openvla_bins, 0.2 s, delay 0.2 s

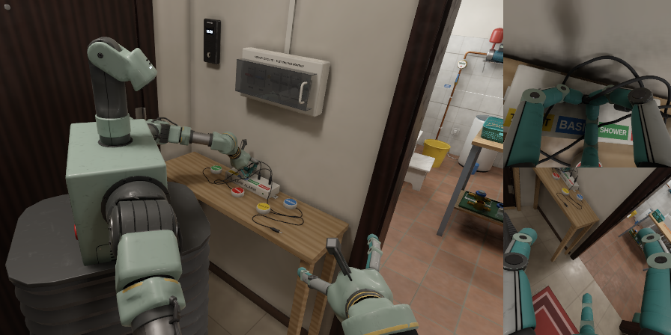R 176 201 601, 12 3 99, 99 5 -12, 142, tips 0 -82 147, 71 41 147, -71 41 147. L -7 19 1547, 42 52 75, 89 -40 -22, 6, tips 0 11 130, 11 -9 133, -8 4 129. Base. Camera 1569, 7 -89 -45

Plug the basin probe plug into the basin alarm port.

128 128 129 128 128 128 255 128 128 128 128 128 128 128 128 128 130 121 126 128 128 128 24 128 128 127 128 128 127 128 129 127 128 128 128
